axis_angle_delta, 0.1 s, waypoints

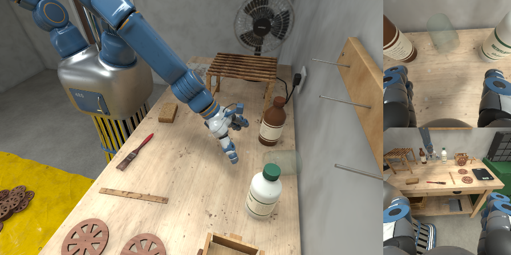R 440 -110 332, 5 93 -37, 100 -8 -6, 115, tips 0 -72 116, 15 70 117, -15 70 117. L 311 695 116, 0 67 -74, 100 0 0, 115, tips 0 72 116, 15 -71 117, -15 -71 117. Camera 749 719 559, -69 -26 -68, -32 95 -4

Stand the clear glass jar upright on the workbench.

right position: 0.0 0.0 0.0
left position: 0.0 0.0 0.0; rotation: 0.02 0.19 -0.98 0.4; thumb: 0.0 0.0 0.0; index: 0.0 0.1 0.0; middle: 0.0 0.1 0.0
